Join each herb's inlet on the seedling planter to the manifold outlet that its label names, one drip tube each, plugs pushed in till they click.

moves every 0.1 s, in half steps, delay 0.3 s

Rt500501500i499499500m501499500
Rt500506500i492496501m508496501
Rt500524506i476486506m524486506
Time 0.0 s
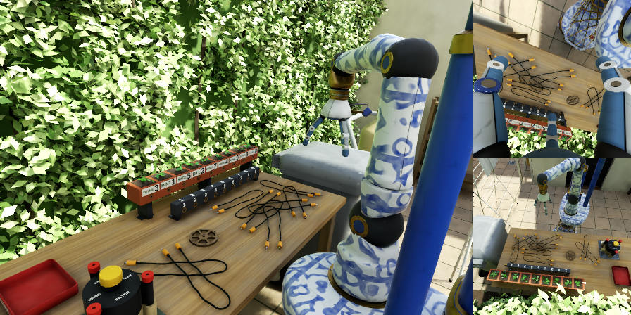C518 R580562483500600501427500432142t500418647i571541647m429541647e583497401

Rt500541507i472484506m528484506
Rt500542504i472484503m528484503
Rt500546495i472484499m528484499
Rt500546485i473484496m527484496
Rt500543477i477486495m523486495
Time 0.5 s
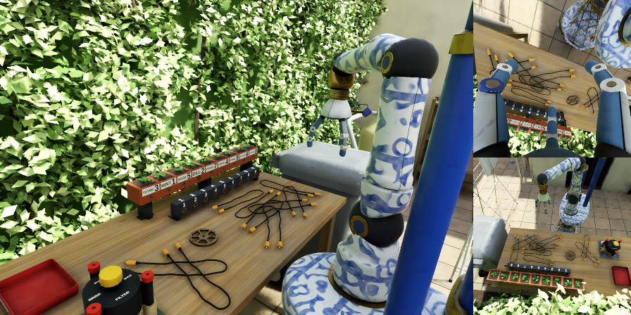C518 R580562483500600501427500432106t500439652i553531651m447531651e583497401

Rt500538468
Rt500530466
Rt500520475
Rt500510485
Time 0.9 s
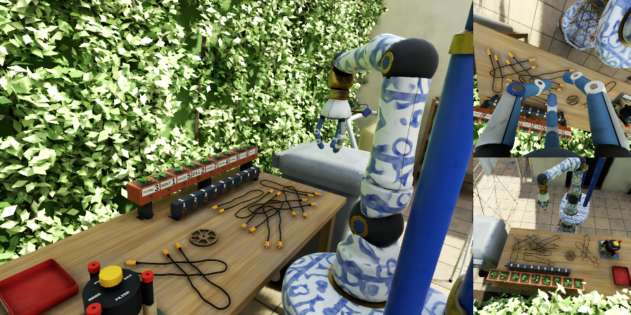C518 R580562483500600501427500432018t500497641i521512650m479512650e583497401

Rt500503492
hold
Rt500500497 B500498501
Rt500499497 B500492502
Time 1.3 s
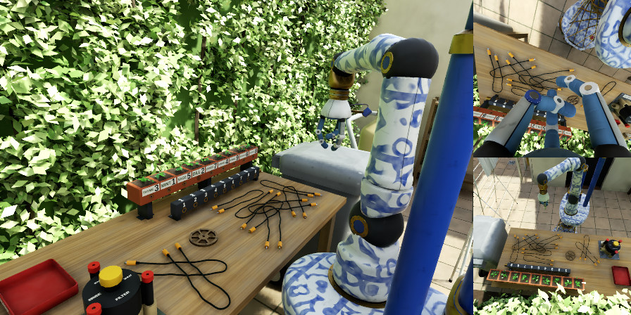C518 R580562483500600501427500432024t500528607i514508647m486508647e583497401

B500484504
B501476507
B501469509
Rt500500501 B501462511
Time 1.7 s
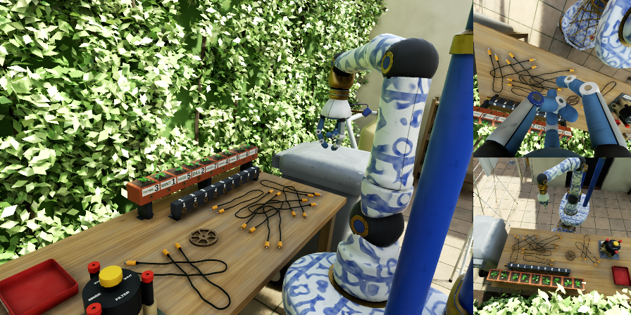C518 R581562484500600501427500432024t500529602i514508647m486508647e584497402

B502457512
B502453513
Rt500501501 B502449515
B502447516
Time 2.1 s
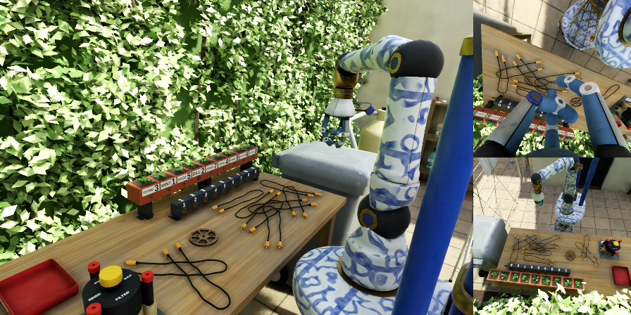C518 R588562493500600501429500430024t500528601i514508647m486508647e593497412

B502446515
B502446515
B502447515
B502450515
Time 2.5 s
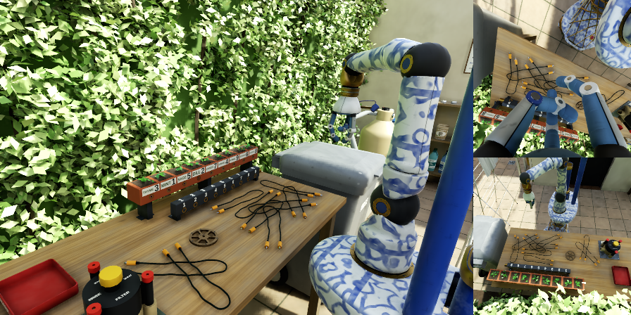C518 R599562509500600501432500427024t500528602i514508647m486508647e608497428

B501453513
B501458512
B501464510
B501470509
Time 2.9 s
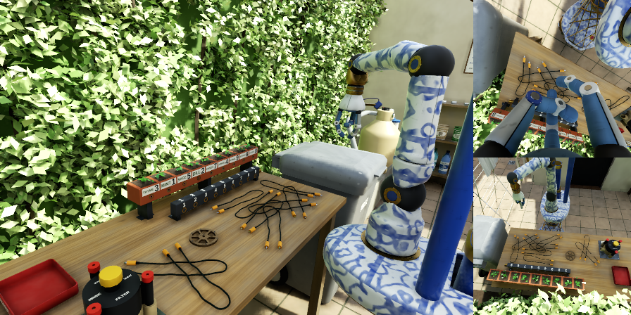C518 R610562526499600501435500424025t500529602i514508647m486508647e622497445

B501477507
B501485504
B500493502
hold
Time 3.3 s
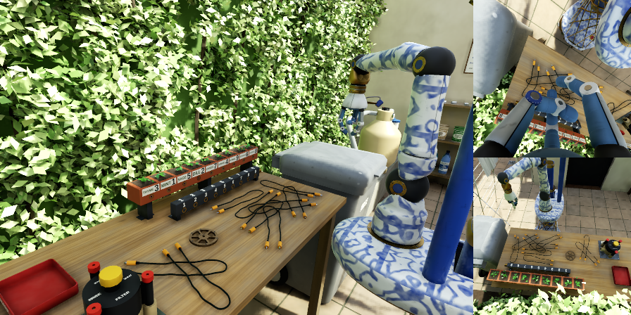C518 R617562539499600501438500422024t500529602i514508647m486508647e632497458

hold
hold
hold
hold
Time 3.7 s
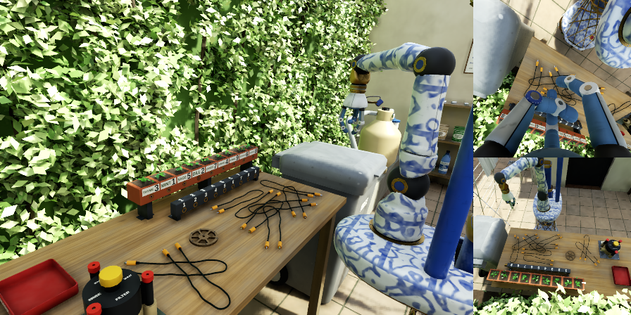C518 R618562542499600501439500421025t500529602i514508647m486508647e634497461

hold
R473520504
R444542508501500498500
R425554512506500494500
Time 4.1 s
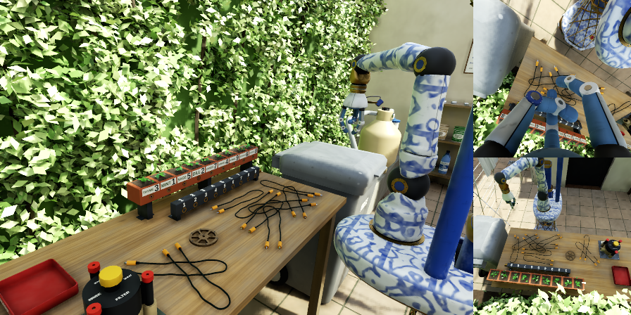C518 R618562541500600501439500421024t500529602i514508647m486508647e634497461

R419560513513500492500
R416562511515500488500
R414562510515500488500
R413564511518500488500
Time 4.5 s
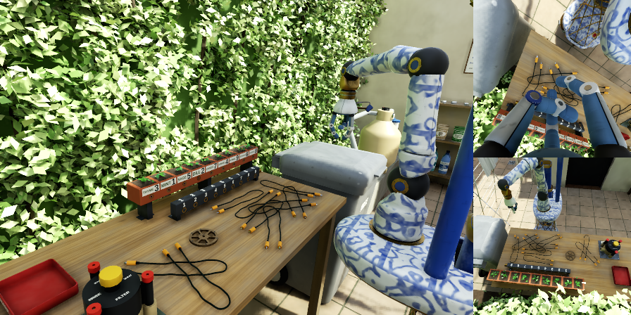C518 R608570543502600502439503421025t500529602i514508647m486508647e631498464

R415564512521500487500
R415562512522500486500
R413562511522500486500
R412564513520500485500
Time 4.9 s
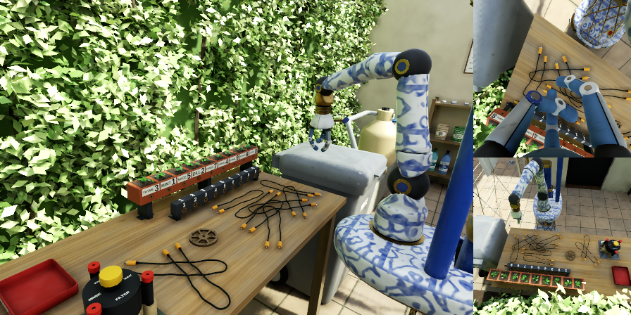C518 R589584546511598514440518422024t500529602i514508647m486508647e622499470

R415564512520500485500
R415564512522500486500
R415564512521500487500
R416566514518500488500
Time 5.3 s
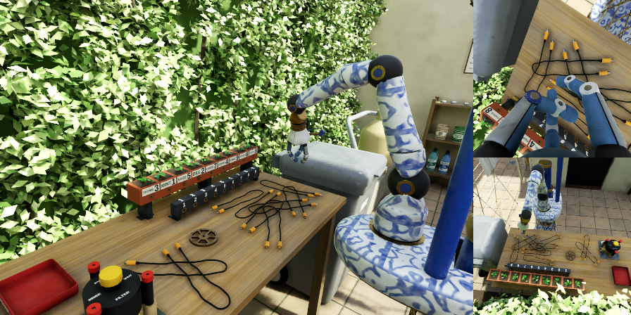C518 R570598548523593528443536427024t500529602i514508647m486508647e606505477

R420568516515500488500
R431566516514500490500
R447564515512500493500
R469558513
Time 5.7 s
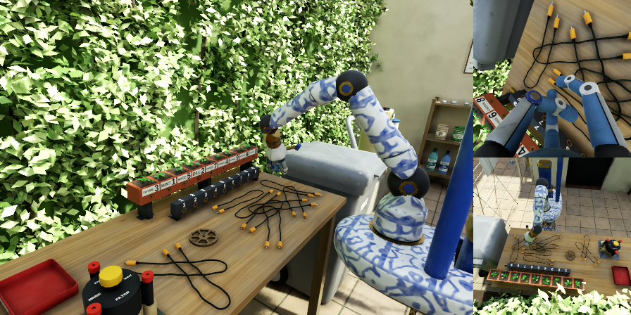C518 R551612551533585541447552433024t500529602i514508647m486508647e585517481

R489548512503500499500
R497528508
hold
hold
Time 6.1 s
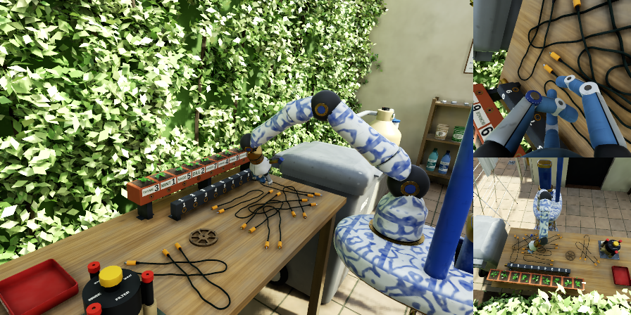C518 R539627554538580546450560437024t500529602i514508647m486508647e570532484

hold
hold
hold
R508512513499498502500
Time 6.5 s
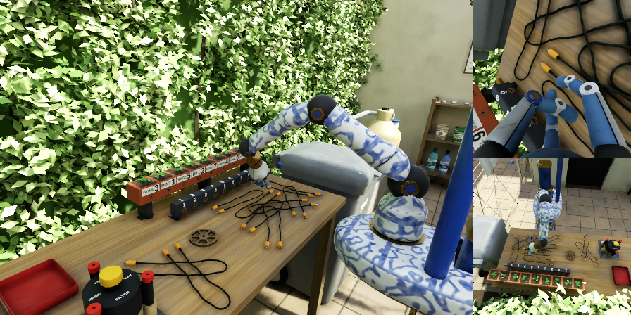C518 R539630555538580547450560438024t500529602i514508647m486508647e569534485

R517526526496496502500
R521534533495496504500
R521536533494496506500
R517536528
R514532522498498503500
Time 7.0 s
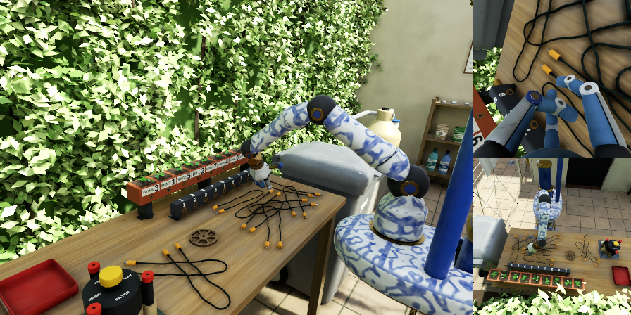C518 R540633558536581546451559436024t500529602i514508647m486508647e569535487

R510526514
R508522510
R504514505
Rm500501500
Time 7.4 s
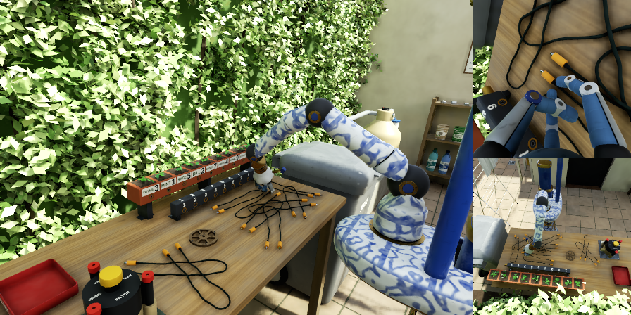C518 R544641564533583544450556433024t500529602i514508647m486508647e570538492

Ri500504500m500504500
Ri500506501m499506501
Ri491500498m511498497
R500502500i478491485m522490485
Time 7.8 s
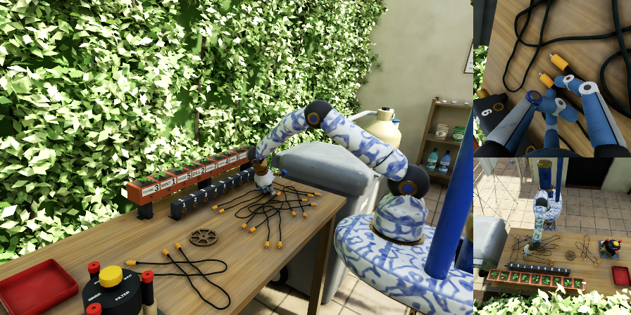C518 R545644565533583545450555433022t500529602i513505646m487505646e570540493

Ri480490486m520490486
Ri484494489m515494489
Ri486499492m514499492
hold
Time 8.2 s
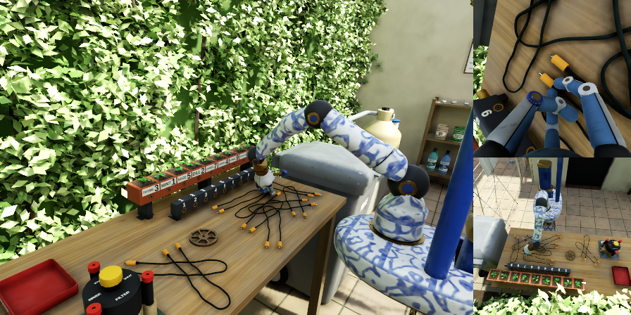C518 R545644565533583544450555433017t500529602i509505645m492505645e570540494

hold
hold
hold
hold
hold
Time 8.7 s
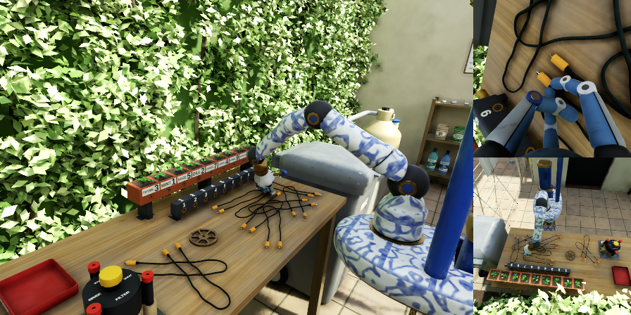C518 R545644565533583545450555433014t500529602i509501642m492500642e570540493

R500462500500494500500
R500424500500482500500
R499406497500458500500
R498406496500436500500
R493410493500424500500
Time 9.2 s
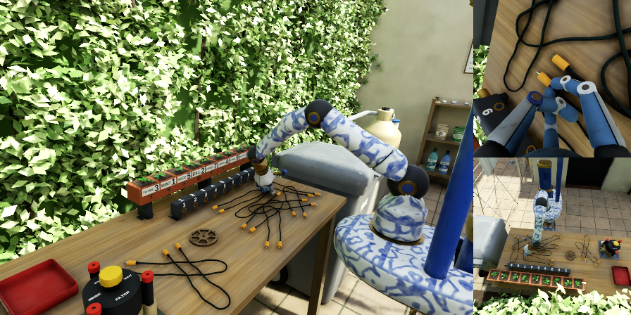C518 R545641566532583545452555432015t500529602i509501642m492500642e571538493

R481424489500418500500
R461456483500416500500
R445490478500416500500
R447530486500416500500
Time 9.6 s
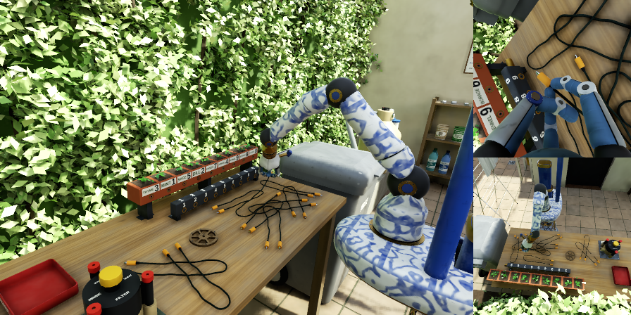C518 R543620565509583555485555418015t500529602i509501642m492500642e585519487

R458564498499418502500
R468580508497428501500
R477580513499440502500
R484572513498462503500
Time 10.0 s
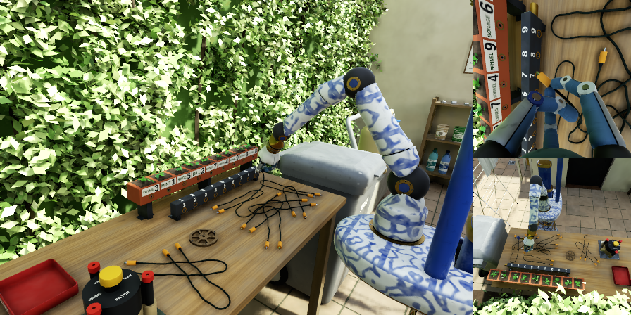C518 R532617561475583550538556426014t500529602i509501642m492500642e596513489

R488558511498484503500
R494536506
hold
hold
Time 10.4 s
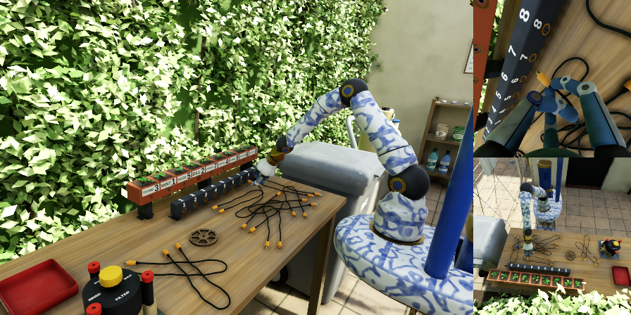C518 R526634562456583534566555450014t500529602i509501642m492500642e600524508

hold
hold
hold
R493500510
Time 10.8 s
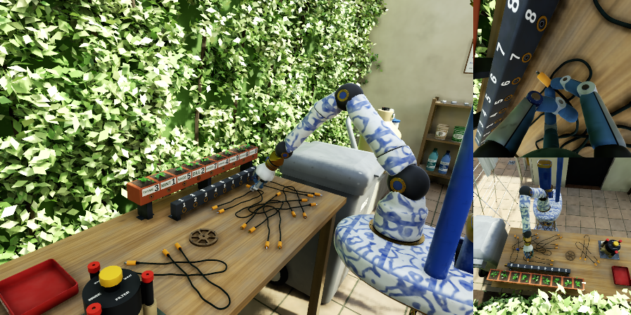C518 R525638563455583533567556451014t500529602i509501642m492500642e599527510

R487498520501498498500
R487498527
R487498523
R490498515
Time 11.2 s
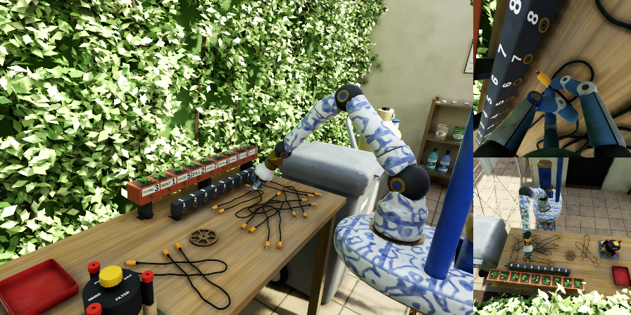C518 R524638564455583533567556451014t500529602i509501642m492500642e599527511

R493498510
R494498506
R495500504
R492500504
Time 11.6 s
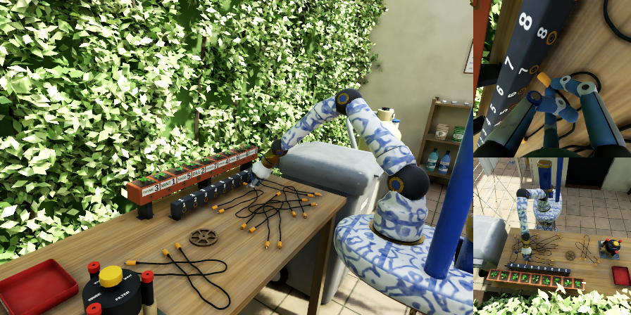C518 R522638569456583533568555451014t500529602i509501642m492500642e601531516

R491498506
R493498507
R493498507
R493498507
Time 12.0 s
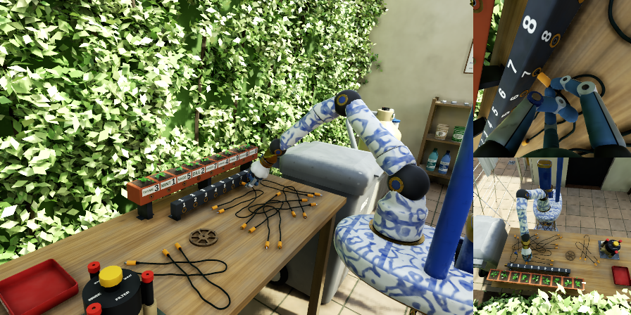C518 R520638570456583533568555451015t500529602i509501642m492501642e601533517

hold
hold
hold
hold
